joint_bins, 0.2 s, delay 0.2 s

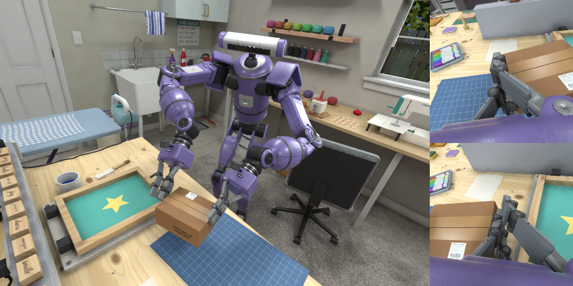R joints 116 44 -94 71 -136 44 103, 891 -34 127, 81 7 -58, -19 -91 -36, 0. L joints 78 47 -33 75 -140 39 26, 898 151 129, 86 -27 -44, -26 -96 7, 0. Torso joints 403. Camera 1321 286 627, -82 -30 -50, -39 92 9

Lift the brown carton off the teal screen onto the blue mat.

127 107 128 108 131 125 122 0 120 139 128 126 135 118 127 0 128
